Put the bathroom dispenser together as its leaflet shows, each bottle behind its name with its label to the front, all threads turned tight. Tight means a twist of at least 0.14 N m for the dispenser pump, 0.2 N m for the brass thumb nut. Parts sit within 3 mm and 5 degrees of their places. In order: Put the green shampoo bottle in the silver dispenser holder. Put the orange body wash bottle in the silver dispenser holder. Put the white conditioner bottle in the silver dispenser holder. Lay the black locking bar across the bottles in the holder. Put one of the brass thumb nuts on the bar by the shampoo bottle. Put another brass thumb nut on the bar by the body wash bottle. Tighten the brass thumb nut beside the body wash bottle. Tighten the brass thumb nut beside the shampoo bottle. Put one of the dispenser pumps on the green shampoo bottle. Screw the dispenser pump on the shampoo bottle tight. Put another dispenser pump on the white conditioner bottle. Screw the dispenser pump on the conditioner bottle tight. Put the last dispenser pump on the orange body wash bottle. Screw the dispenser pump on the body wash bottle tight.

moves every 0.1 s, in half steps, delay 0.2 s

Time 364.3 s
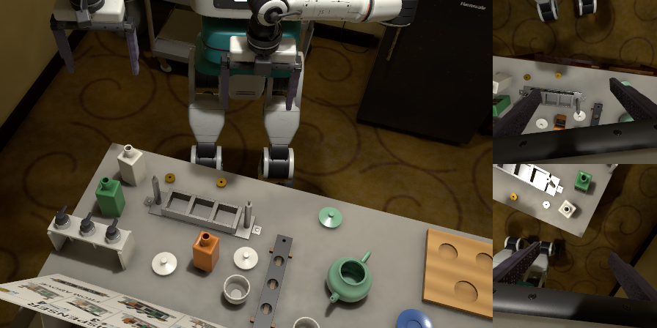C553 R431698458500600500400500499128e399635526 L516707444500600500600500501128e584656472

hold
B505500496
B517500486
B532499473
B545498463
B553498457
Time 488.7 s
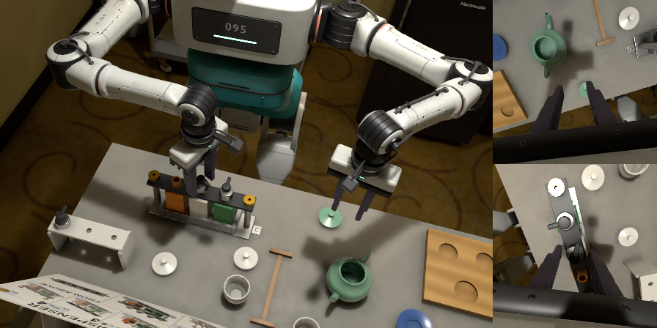C553 R486742413500600501437500422048e419683446 L566733393500600500410500544042e623680439

R500498500500500500460
R500498500500500500490
R500498500500508500490
R500500500498548501490
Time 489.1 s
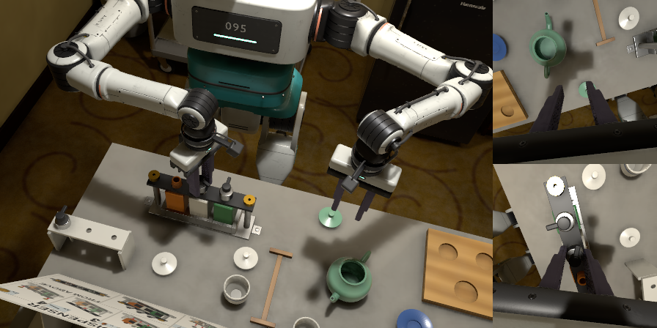C553 R486743413500600501437500422031e419684446 L566733393500600500410500544042e623680439

R500500500498592501500
R499500498500612500500
R499500498500614500500
R500500500498616501500
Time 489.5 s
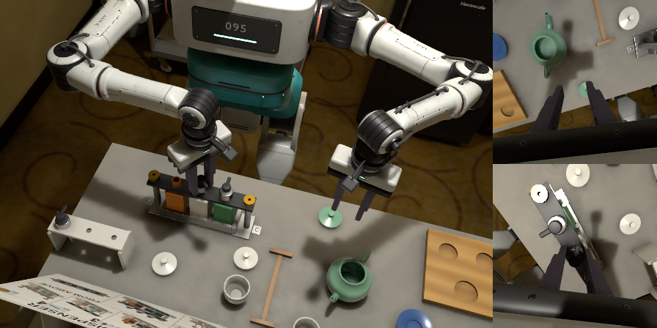C553 R486743413500600500414500449031e419684446 L566733393500600500410500544042e623680439

R500500500498616501500
R499500498500616500500
R499500498500616500500
R500500500498616501500
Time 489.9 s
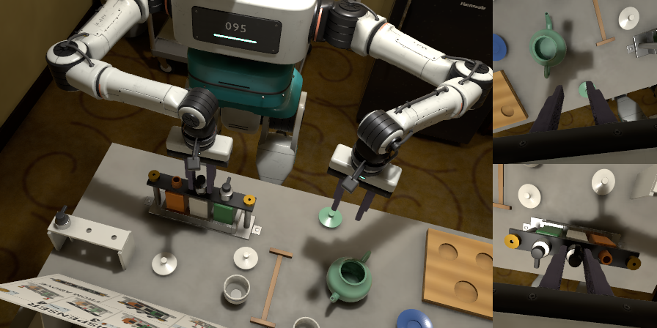C553 R486743413500600500405500532031e419683446 L566733393500600500410500544042e623680439

R500500500498614501500e498490501
R500500500500614500500
R497500499500616500500
R498500501501616502500
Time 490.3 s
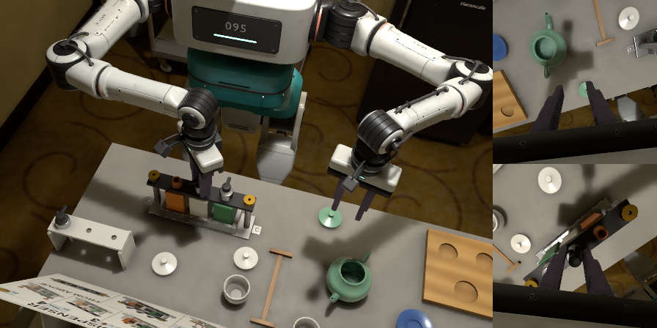C553 R486743413500600500463500593031e419683446 L566733393500600500410500544042e623680439

R500500500501616502500
R500500500501616502500
R500500500500616500500e503486501
R500500500500616500500 Le497496499
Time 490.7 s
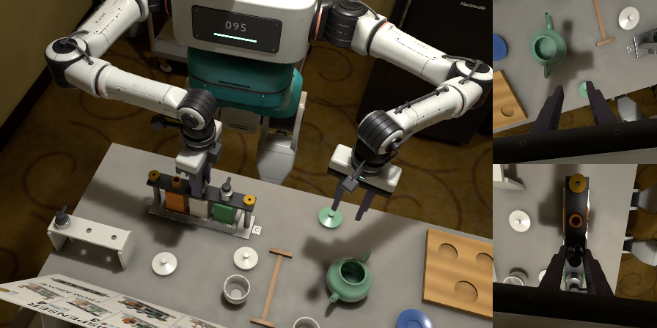C553 R486743412500600500547500588031e419682446 L566733393500600500410500544042e623679439

R500500500500616500500
R500500500500616500500
R501500502500614500500
R501500502500614500500
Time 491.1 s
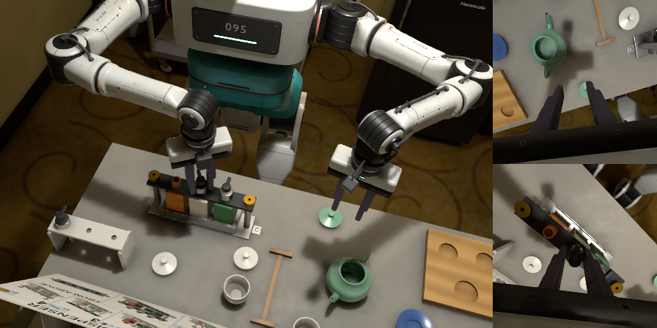C553 R486743412500600500598500520031e419679447 L566733393500600500410500544042e623679440

R500500500500616500500
R500500500500616500500
R500500500500616500500
R500500500500616500500
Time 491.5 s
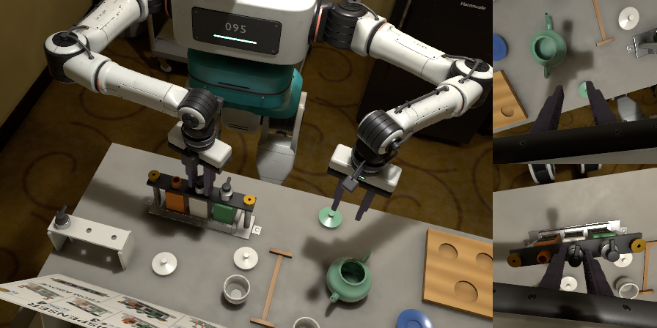C553 R486744413500600500579500439031e419678447 L566733393500600500410500544042e623679440

R500500500500612500500
R500500500500588500500
R500500500500562500517
R500500500500532500500
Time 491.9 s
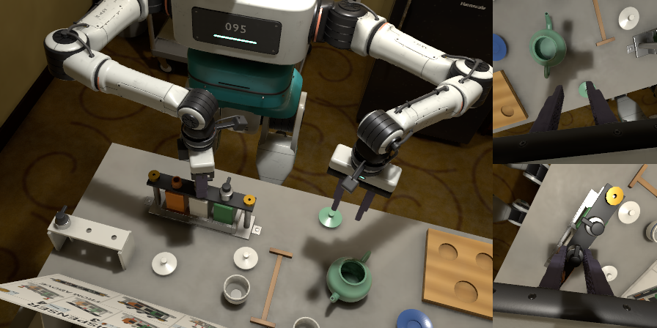C553 R486744413500600500515500401031e419677447 L566733393500600500410500544042e623679440

R500500500500510500500
hold
hold
hold
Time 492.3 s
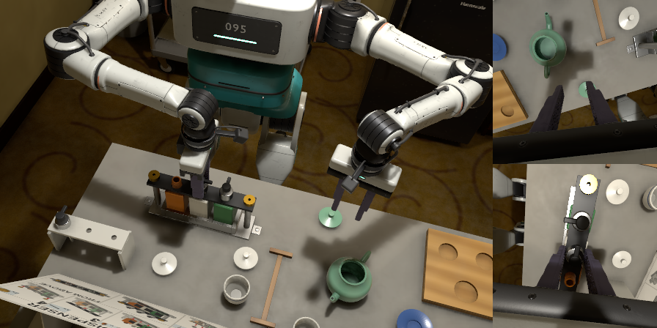C553 R486744413500600500477500403035e419676447 L566733393500600500410500544042e623679440

R500494500
R500464500
R500438500
R500454500
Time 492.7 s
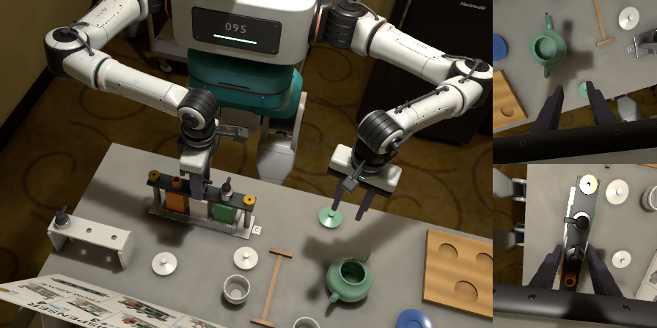C553 R486742413500600500477500403048e419676447 L566733393500600500410500544042e623679440

R500484500
hold
hold
R500492500500452500500
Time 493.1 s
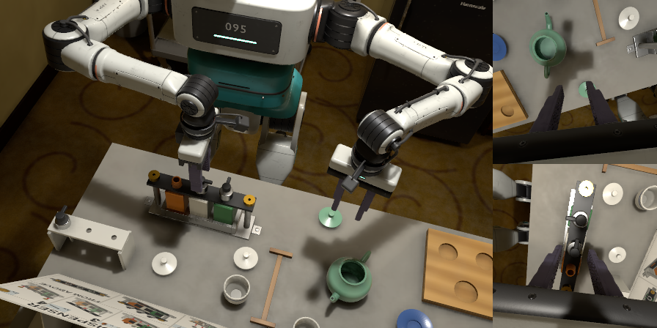C553 R486735413500600500477500403048e420672448 L566733393500600500410500544042e623679440

R500484500500404500500
R500488500500386500500
R500496500500386500500
R500500500500386500500
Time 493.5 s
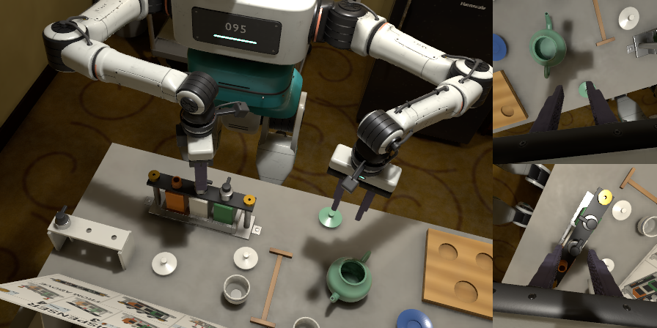C553 R486732413500600500522500402048e420672447 L566733393500600500410500544042e623679440

R500502500500384500500
R500500500500384500500
R500500500500384500500
R500500500500386500500
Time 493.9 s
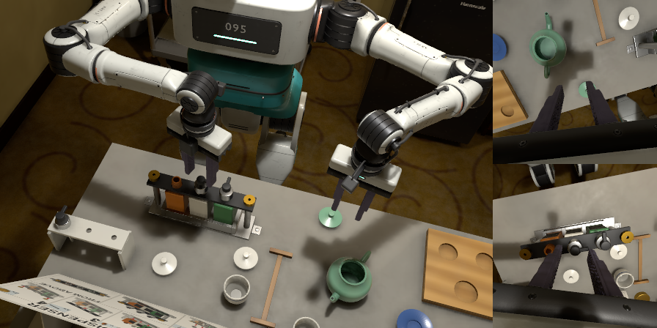C553 R486732413500600500589500454048e420674447 L566733393500600500410500544042e623679440

R500500500500386500500
R500500500500384500500
R500500500500384500500
R500500500500386500500
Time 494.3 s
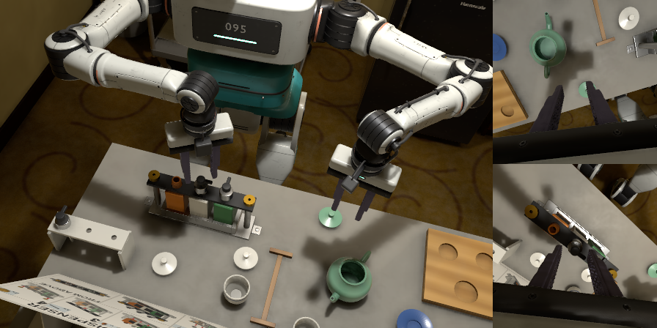C553 R486732413500600500593500537048e420676447 L566733393500600500410500544042e623679440

R500500500500386500500
R500500500500384500500
R500500500500384500500
R500500500502384499500
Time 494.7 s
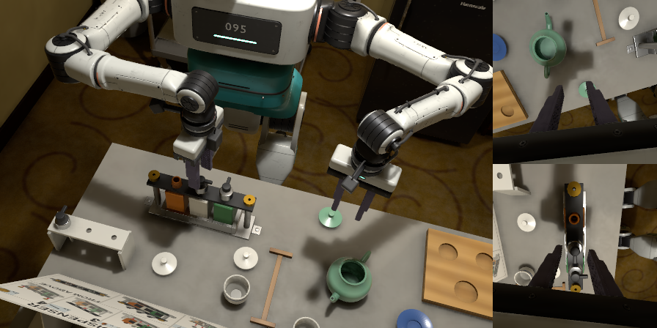C553 R486732413500600500532500595048e420678446 L566733393500600500410500544042e623679440

R500500500502386499500
R500500500500386500500
R500500500498384501500e499480503
R500500500500384500500
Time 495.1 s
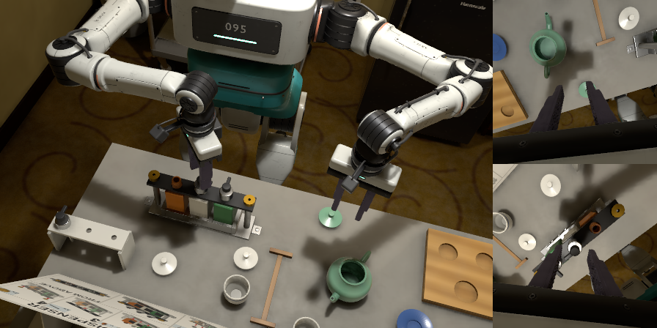C553 R486732413500600500458500591048e420680446 L566733393500600500410500544042e623679440

R500500500500386500500
R500502500500386500500
R500500500500384500500
R500500500500384500500
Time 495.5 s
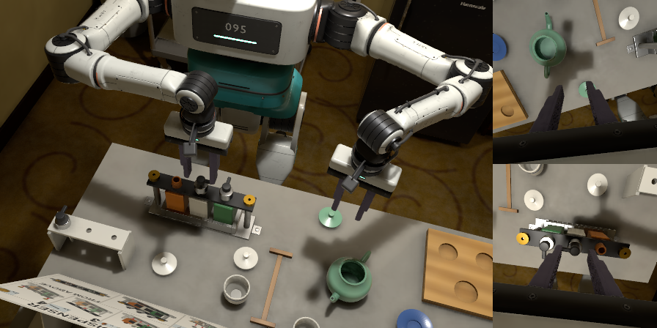C553 R486732413500600500401500516048e420678446 L566733393500600500410500544042e623679440

R500500500500390500500
R500500500500412500500
R500504500498438501500
R500522500498468501500
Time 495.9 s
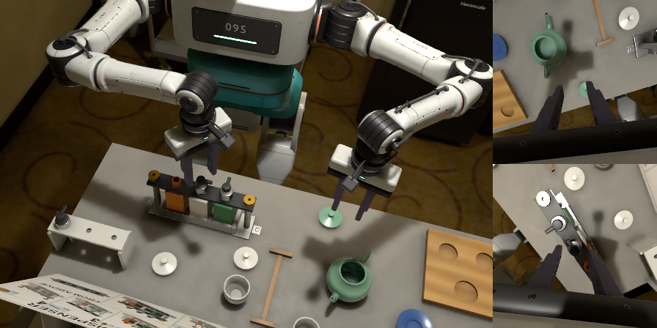C553 R486732413500600500422501438048e420680446 L566733393500600500410500544042e623679440

R500542500500490500500
R500552500
R500548500500500500460
R500528500500500500460
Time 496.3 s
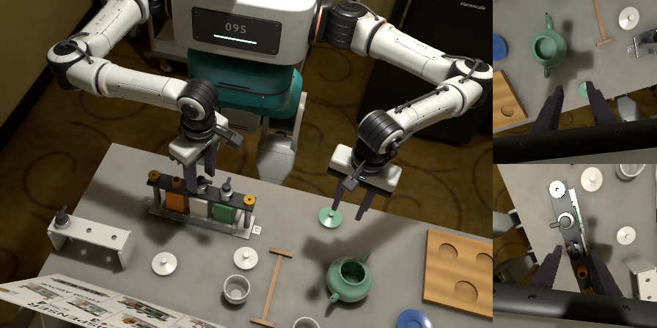C553 R486739413500600500437500423048e420683446 L566733393500600500410500544042e623679440

R500508500500500500460
hold
R500500500
R500500500500500500469
